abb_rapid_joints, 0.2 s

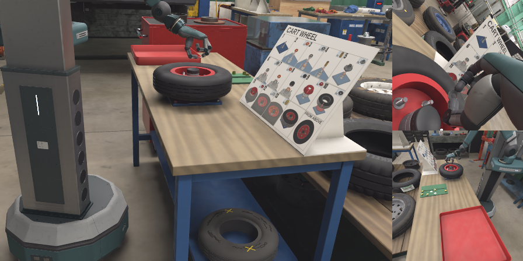R joints 95 36 112 -21 -12, 15 -614 966, -15 -27 -95, 8 -96 26, 8, tips 17 27 107, 19 57 108, 7 44 64. Torso joints 684. Base. Camera -1424 -761 1261, 92 10 -39, 12 -99 5
MoveAbsJ [95.0,36.4,111.7,-21.2,-12.0], vmax, fine, tool0;
g_MoveTo 8.5;
Set_thumb [17.3,27.5,107.1];
Set_index [18.8,57.5,108.3];
Set_middle [6.5,44.5,64.3];
Set_torso [683.8];
Set_base [0.0,0.0,0.0];

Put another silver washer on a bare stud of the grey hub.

MoveAbsJ [98.8,37.5,112.1,-22.6,-12.0], vmax, fine, tool0;
g_MoveTo 0.0;
Set_thumb [17.8,29.2,105.2];
Set_index [18.9,53.7,106.1];
Set_middle [6.5,44.5,64.2];
Set_base [-0.1,0.0,0.0];
